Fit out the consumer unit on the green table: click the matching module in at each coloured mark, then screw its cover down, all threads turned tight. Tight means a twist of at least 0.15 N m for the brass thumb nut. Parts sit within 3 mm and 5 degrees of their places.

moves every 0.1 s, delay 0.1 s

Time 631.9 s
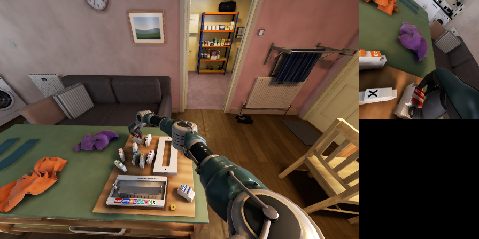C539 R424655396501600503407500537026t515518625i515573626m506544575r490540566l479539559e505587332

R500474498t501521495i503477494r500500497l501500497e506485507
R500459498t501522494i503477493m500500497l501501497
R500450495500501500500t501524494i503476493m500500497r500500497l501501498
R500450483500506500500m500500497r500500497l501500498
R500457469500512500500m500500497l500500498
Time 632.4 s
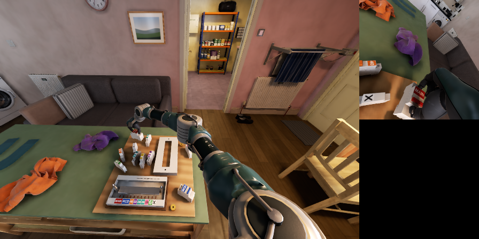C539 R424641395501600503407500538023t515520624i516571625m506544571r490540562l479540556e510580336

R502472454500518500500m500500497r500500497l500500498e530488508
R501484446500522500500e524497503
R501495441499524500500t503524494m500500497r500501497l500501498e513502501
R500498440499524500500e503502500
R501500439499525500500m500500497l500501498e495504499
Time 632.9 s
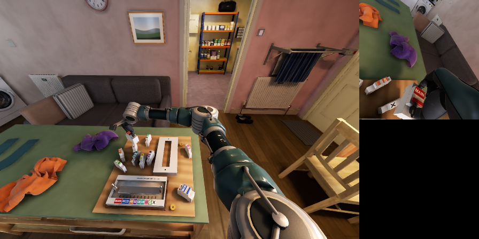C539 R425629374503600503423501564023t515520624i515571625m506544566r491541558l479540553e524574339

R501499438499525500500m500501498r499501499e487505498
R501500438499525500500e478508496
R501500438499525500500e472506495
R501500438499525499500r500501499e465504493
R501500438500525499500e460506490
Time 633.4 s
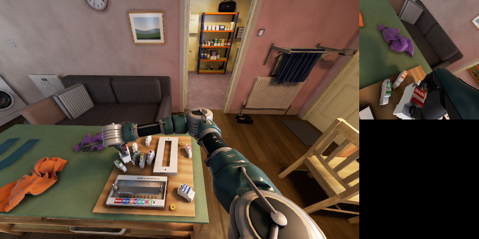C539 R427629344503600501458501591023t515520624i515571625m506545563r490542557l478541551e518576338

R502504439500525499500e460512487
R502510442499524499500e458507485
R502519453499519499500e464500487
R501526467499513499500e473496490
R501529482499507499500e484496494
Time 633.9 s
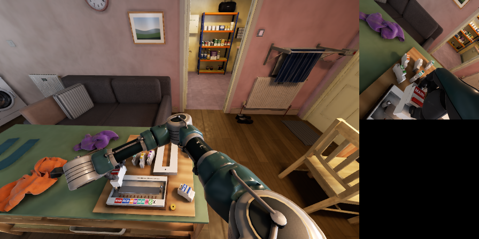C539 R428632317504600500497501600023t515520624i515571625m506545563r490542556l478541551e499578333

R500524493e489494496
R500515498e494496498
hold
hold
hold
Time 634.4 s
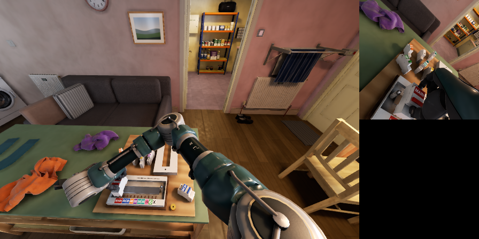C539 R429642313505600498504501600023t515520624i515571625m506545563r490542556l478541551e494577331

R501501500501500499500
R502505501
R502509500
R501510499
R500511499
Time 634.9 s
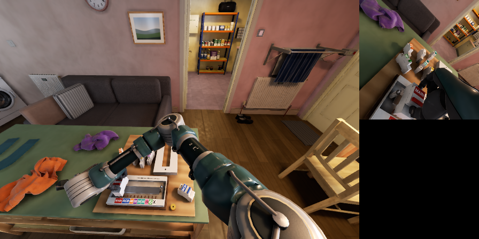C539 R429644313505600499503501600023t515520624i515571625m506545563r490542556l478541551e494578331

R500511499
R500510499501499500500
R500508498
R501509498
R502510498t501523494i503476493
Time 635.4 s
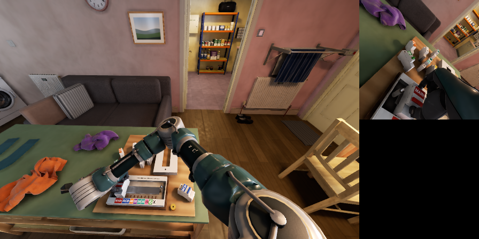C539 R429650313505600500503500600023t515520624i515571625m506545563r490542556l478541551e494581330

R502509498
R502512498
R503514498e499504498
R504516497
hold
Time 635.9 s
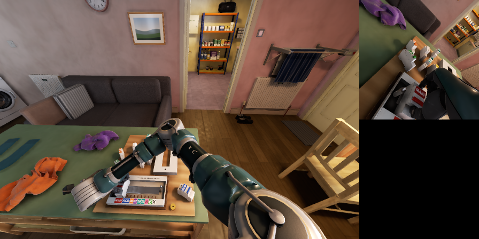C539 R429652314504600500503500600023t515520624i515571625m506545563r490542556l478541551e494582330

hold
R503510498
R501504498
R500498498
R500494498
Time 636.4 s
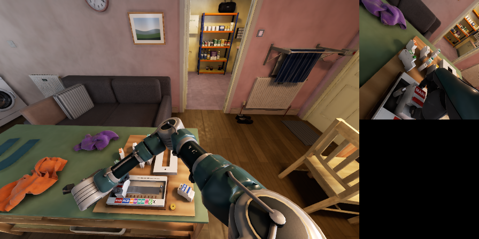C539 R429652314505600500503500600023t515520624i515571625m506545563r490542556l478541551e494582330

R500494498
hold
R500495498
hold
R500496498t501518496i502482495
R500498498t500506499i500494499
R500499498t500499500i500501500
Rt500499500i500501500
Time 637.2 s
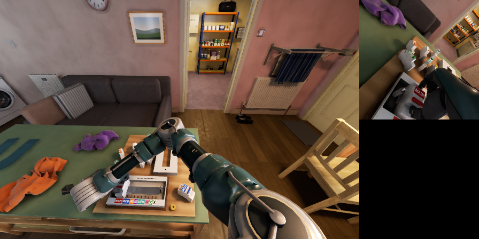C539 R429651313505600500503500600025t515519624i515572626m506545563r490542556l478541551e494581329

Rt500498500i500501500
Rt500497500i500501500
R500499499t500495500i500505500m500500502r500499501l500499501
R501490499t500491500i501511499m500499505r500497503l501498503
R504480499500499500500t500494500i500509499m500500506r500498506l500498505
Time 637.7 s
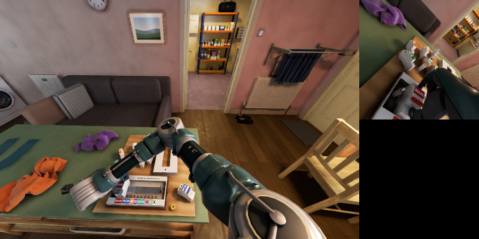C539 R429650313505600500503500600032t515515624i515577626m506545564r490542557l478541552e494581330

R509476498500489500500i500504500m500500506e513481511
R514479497500478501500m500500505r500500503l500500502e525477516
R518484497500470501500m500499504r500500502l501500502e537478519
R521489497499466501500m500499503r500500502e544482517
R522494497499465501500r500500502e548482515
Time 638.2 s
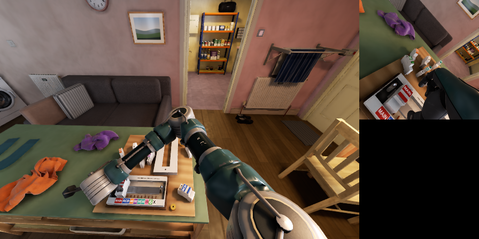C539 R435640313504600501471500596039t515510624i515584626m506544573r490540563l479539557e503573336

R522496497499465501500r500500502l500500502
R522497497499465501500r500500502
R523498497499465501500
R524499498499465501500e557485501
R523500498499465501500e551483497
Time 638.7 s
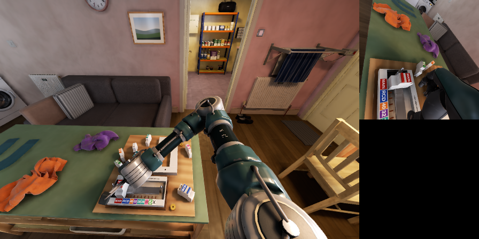C539 R447639312501600501421500561039t515510624i515584626m506543574r490540566l478539559e529565341

R522500498499465501500
R523500497499465500500
R523500497499465500500
R521500497499466500500e524479493
R517499498499471500500e514477495
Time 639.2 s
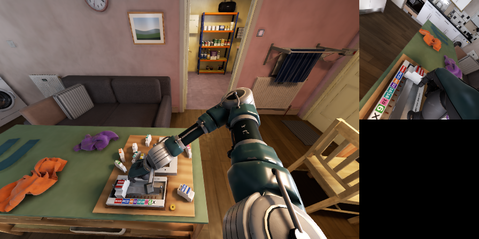C539 R458639311499600499400499504039t515510624i515584626m506543574r490540566l478539559e551556338

R513499498499477500500e502474497
R511499499500481500500e494472498
R511501499500482500500e498484498
R513501498500480500500e511506497
R514501497500478499500e521524497
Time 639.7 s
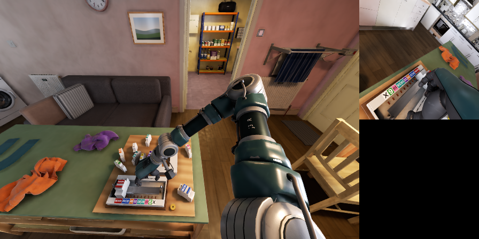C539 R465639311499600498406499466039t515510624i515584626m506543574r490540566l479539559e553545337

R516500496499476499500e523532496
R518499497499472499500e516526497
R520500496499467499500
R521500496499465499500
R522501496499464499500
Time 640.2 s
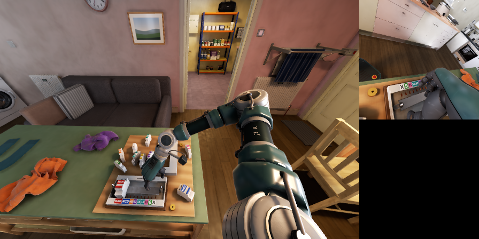C539 R474639310501600497433498426039t515510624i515584626m506543574r490540566l478539559e560556335

R522499497500464500500
R523500497500464499500
R522500497500465499500e486496504
R522500497500465499500
R522499497501465499500
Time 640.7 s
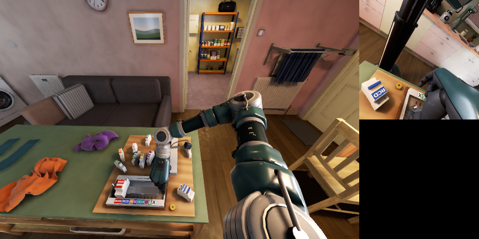C539 R485639309503600497489497401039t515510624i515584626m506543574r490540566l479539559e556558336

R523500496501464498500
R522501496501464498500e486496504
R522502497501465499500e488495503
R521503497501465499500
R521504497501465499500
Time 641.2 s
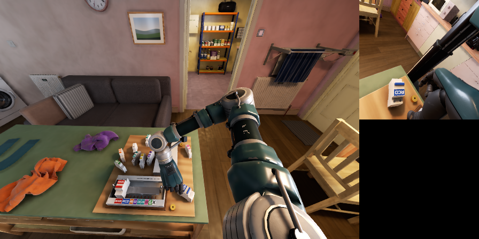C539 R497640308504600501549499413039t515510624i515584626m506543574r490540566l479539559e551556338

R520507496501465499500
R519511496501467499500
R514515497501479499500e498514501
R509516498501491499500
R505511499
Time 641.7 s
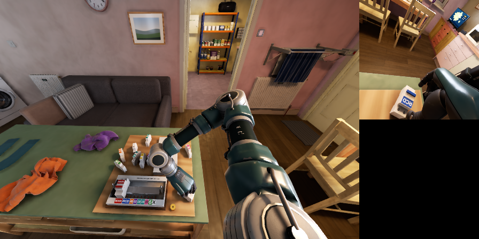C539 R506645308504600504585499448039t515510624i515584626m506543574r490540566l479539559e547558339

R502504499500500500500
hold
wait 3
R499500499
hold
R499500499
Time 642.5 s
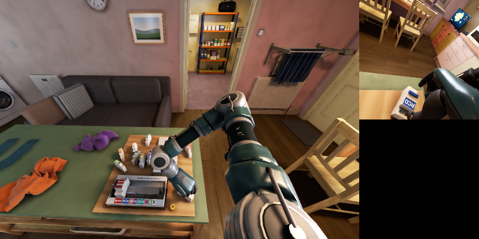C539 R507647308504600504585499448039t515510624i515584626m506543574r490540566l479539559e547560339

R500500499
R500500499
hold
R500504499501500500500t500505501i500495500
R501511500
R502516501502500500500t500505500
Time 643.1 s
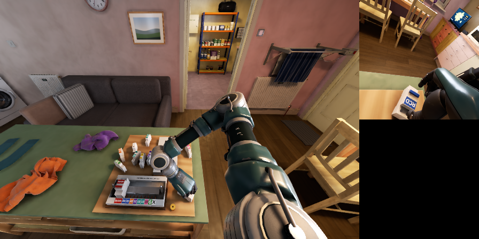C539 R507648308504600505585499448035t515512625i515581626m506543574r490540566l479539559e547561339

R501516500i500495500
R501512499t500503500i500495500
R500507499t500504500i500494500
Rt500504500i500494500
Rt500504500i500494500
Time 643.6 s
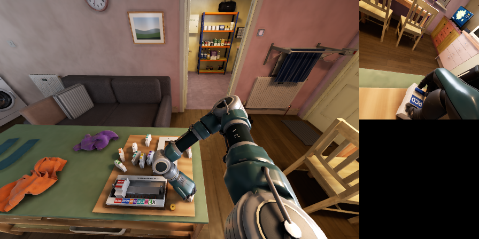C539 R507654309504600506585500448026t515518625i515574626m506543574r490540566l479539559e545564339

Ri500495499
Rt501512498i502487497m500500498r500500498l500500499
Rt502521495i503480494m500500497r500500497l501500497
R499494499t502524494i503478493m500500497
R499484498t502524494i503476493m500500497r500500497l501501497
R499471498m500500497r500500497
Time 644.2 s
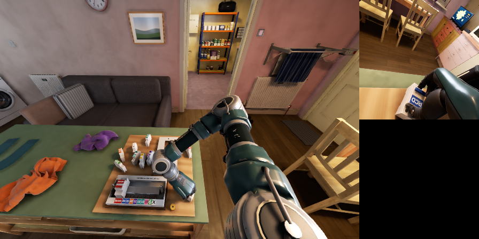C539 R507652308504600506585500448023t515520624i516571625m506543570r490540562l479539556e546563339

R500460498500501500500m500500497l500501498
R497454498500502500500i502477493m500500497r500500497l500500498e513477497
R491451499500504500500
R478458500500509500500m500500497r500501497l500501498
R463470501500516500500
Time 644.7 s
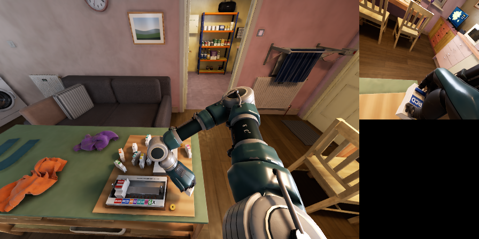C539 R505633309503600506583500445023t515520624i515571625m506543566r490540559l479540553e550555338

R451483502500521500500
R446492502499524500500m500501498r499501499l500501499e466497505
R446498502499524500500e466500504
R447500502500524500500e466500502
R447500502501524501500t501524494m500501499r500501499l500500499
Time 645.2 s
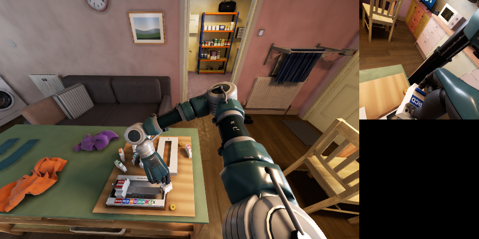C539 R481626310506600503557499418023t515520624i514571625m506544563r490541557l478542552e536552340

R447500502501524501500
R447500502500524501500
R447502502500524501500e471507498
R448506503500524501500e472508497
R452513502501523501500e473511496
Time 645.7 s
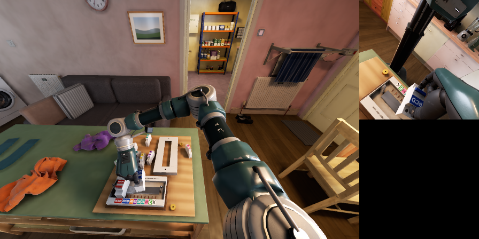C539 R454627311507600500518499402024t515520624i514571625m506545562r490542556l478542551e520555340

R463522502501518501500e477516496
R478529501501510501500e483517496
R491530500e488515497
R498526499500501500500
R500517499
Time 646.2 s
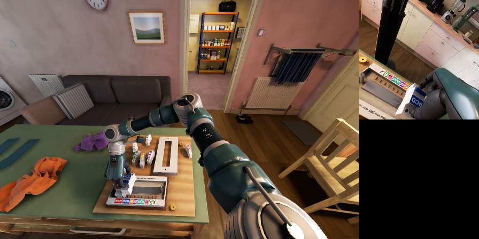C539 R440639312507600498497499400024t515520624i514571625m506545562r490542556l478542551e509562338

hold
hold
hold
hold
R497502498501499500500
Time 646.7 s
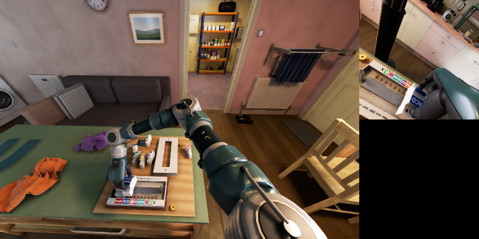C539 R440643312507600498496498400024t515520624i514571625m506545562r490542556l478542551e508564338

R494504497502498500500
R494508496
R497510498
R500511498
R500510499
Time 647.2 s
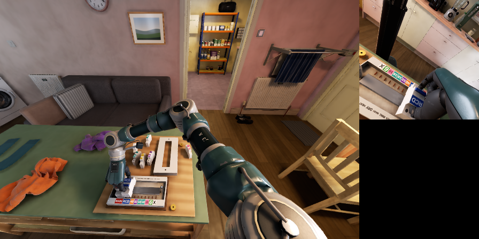C539 R438647312507600500498500400024t515520624i514571625m506545562r490542556l478542551e506566337

R500509499
R500509498
R501509498
R501509498
R502510498e497505499
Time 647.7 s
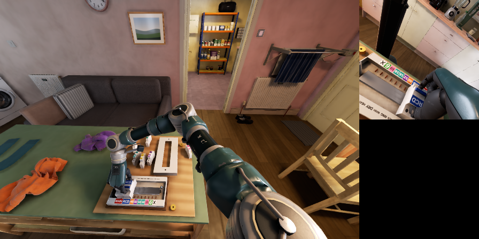C539 R438651312507600500498500400024t515520624i514571625m506545562r490542556l478542551e505570336

R503513498t500524494r500501500e497506499
R504515498e499507499
R504516498t502524494
R504516499
R504515499
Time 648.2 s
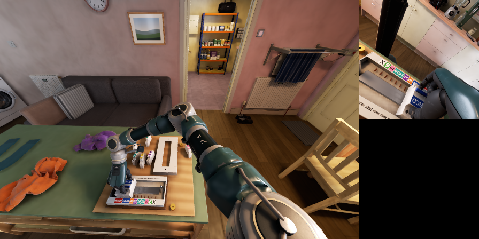C539 R437652312506600500498500400025t515518624i515569624m506545562r490543556l478542551e504569337

R503510500
R502503500
R501498500
R500494500
R500494500
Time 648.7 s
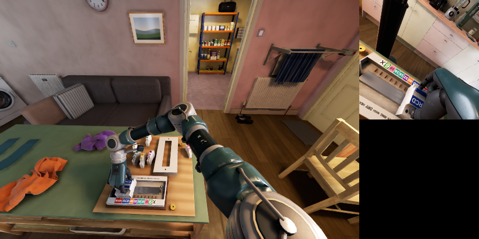C539 R438651312507600499498499400024t515518624i514570625m506545562r490543556l478542551e504569337

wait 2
R500498499t501512498i502488498
R500499499t501500500i500499500
R500500499t500499500i500501500
R500500499t500499500i500501500
Rt500498500i500501500
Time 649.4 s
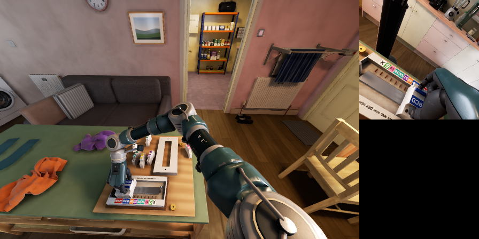C539 R438651312507600499498500400027t515517624i514573625m506545562r490543556l478542551e505569337

R500498499t500497500i500502500
R500490500t500493500i500509500m500499504r500498503l500499503
R499480501500502500500t500493500i501511500m500498507r500497504e501487502
R495476506500511500500t500495500i501508500m500499508r500498506l501498506
R492478512500521500500t500498500m500500506l501499504
R490484518500529500500m500500505l500500503
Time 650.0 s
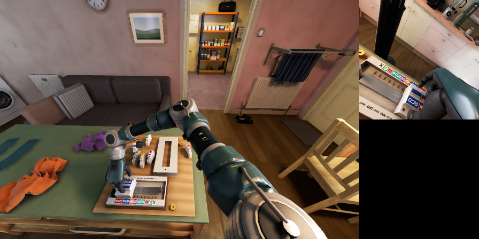C539 R437644313507600499492500400039t515510624i515584625m506543569r490540560l478540554e506565337

R488488521500532501500r500500502l500500502e517494505
R487493521500534501500r500500502e516494504
R486496522500534501500r500500502e513493503
R487497522500534501500r500500502l501500501
R487499522500534500500
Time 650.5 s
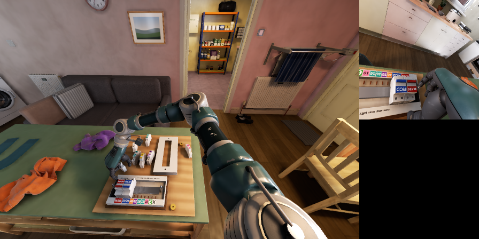C539 R431638324506600495441500419040t515509624i515584625m506543574r490540564l478540558e515560339

R487499522500535500500
R486499523500535501500l500499501e504487500
R487499522501534501500
R487498522501534501500
R486498522501534500500e490482497
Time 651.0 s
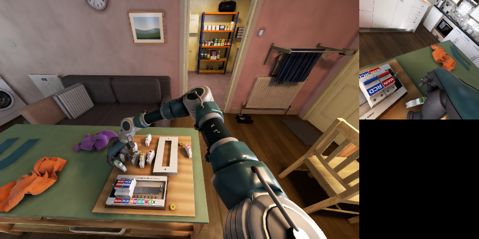C539 R424638336503600492405500468040t515509624i515584625m506543574r490540566l479539560e517554340

R486499521500534500500e485481495
R486500520500534501500e472473490
R486499519500533501500e458462481
R488497516500528500500e460468480
R490498513501522500500e474486487
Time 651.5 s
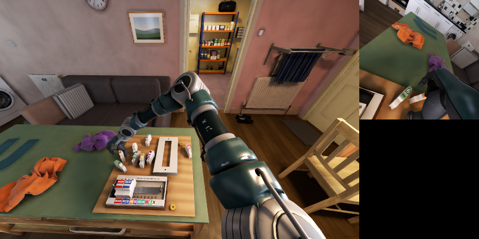C539 R417639347498600491404500527040t515509624i515584625m506543574r490540566l479539560e506541335

R493500511500520500500e487502496
R493501513500522500500e495511501
R490503517500528500500e497524505
R487507519501532500500e495536506
R487510520501535500500e492540503
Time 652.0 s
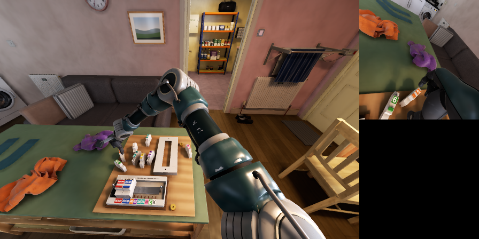C539 R412640356496600493422501563040t515509624i515584625m506543574r490540566l479539560e499541333

R490513516500530500500e489539500
R493516510500517500500
R496515505e497527500
R499509501e500518501
Re501509501
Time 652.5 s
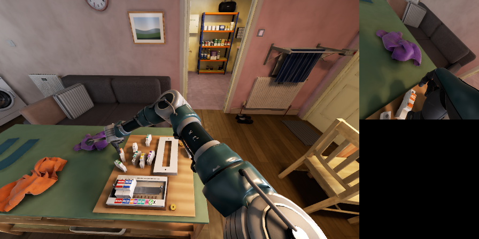C539 R408646363494600495452502588040t515509624i515584625m506543574r490540566l479539560e496557333

hold
hold
hold
R501508497500501500500t500501500i500498500
R502517497500502501500t500504500i500495500
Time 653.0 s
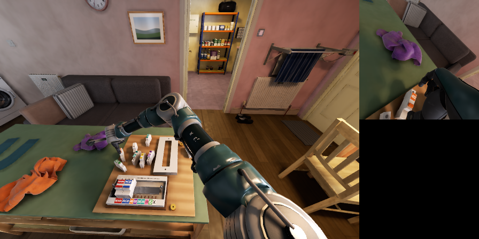C539 R408647364494600495452501588040t515509624i515584625m506543574r490540566l479539560e496559334

R501520497i500495500
R500515498t500504500i500495500
R500509498t500504500i500495500
R501504498i500495500
Rt500504500i500495500
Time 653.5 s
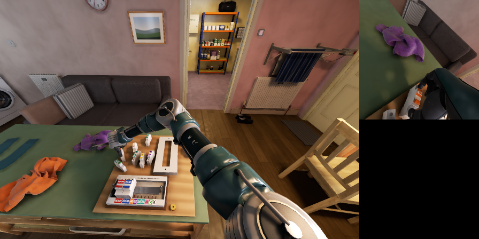C539 R408655363493600495454501589030t515515624i515576625m506543574r490540566l479539560e495564333

Rt500504500i500495500
R500500499t500504500i500495500
Rt500504500i500501500
Rt500505499i500495499
R500498498t501514497i501486497m500500498r500500498l501501498
R500488498t502521495i503477494m500500497r500500497
